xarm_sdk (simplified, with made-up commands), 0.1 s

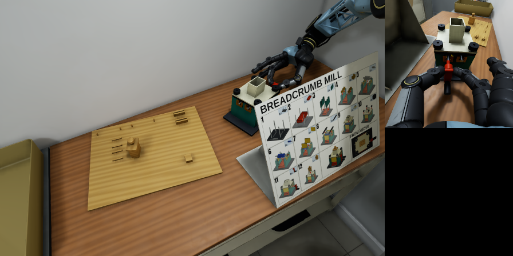R 721 -270 102, -22 86 -46, 97 26 1, 14, tips 0 -20 175, 30 95 176, 0 17 177, -30 95 176. Base. Camera 220 311 653, 62 -25 -74, -45 -89 -8
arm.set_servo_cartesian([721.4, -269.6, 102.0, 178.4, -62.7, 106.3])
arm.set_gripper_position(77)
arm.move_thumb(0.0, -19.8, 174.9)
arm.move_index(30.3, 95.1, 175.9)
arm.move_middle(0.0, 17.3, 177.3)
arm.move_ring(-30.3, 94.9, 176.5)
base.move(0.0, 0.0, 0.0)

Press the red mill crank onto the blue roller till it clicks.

arm.set_servo_cartesian([720.0, -264.6, 102.4, 178.3, -62.7, 106.4])
arm.set_gripper_position(1)
arm.move_thumb(0.0, 8.6, 161.4)
arm.move_index(30.3, 94.8, 176.0)
arm.move_middle(0.0, -24.6, 152.4)
arm.move_ring(-30.3, 94.6, 176.6)
